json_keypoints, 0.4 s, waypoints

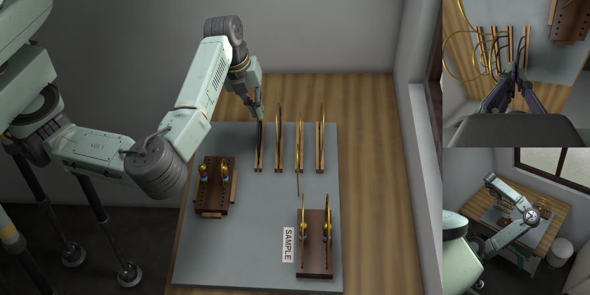R 603 326 157, 23 8 -97, -91 -33 -24, 2. Base. Camera 1046 -574 1126, -36 57 -74, 90 43 -10
{"arm": {"points": [575.2, 315.5, 273.1, 612.8, 329.3, 159.4, 592.5, 322.0, 154.0]}, "base": [0.0, 0.0, 0.000]}

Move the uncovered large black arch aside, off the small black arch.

{"arm": {"points": [572.1, 297.4, 323.5, 608.4, 311.2, 209.6, 590.8, 303.1, 204.7]}}
